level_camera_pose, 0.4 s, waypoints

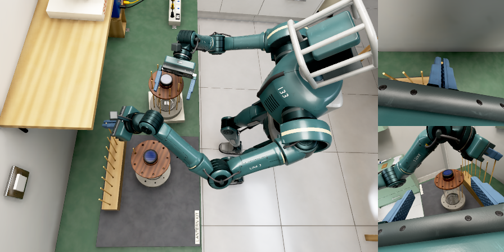R 5 766 451, -23 28 -93, -97 0 24, 110. L -220 819 341, -79 58 19, 24 1 97, 3. Base. Camera 1972, 8 92 39, 100 -9 0
R501691363477528407403500524110 L445705335421558519524501597003 B500500500

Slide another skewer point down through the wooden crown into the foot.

L460671317420560510513500599000
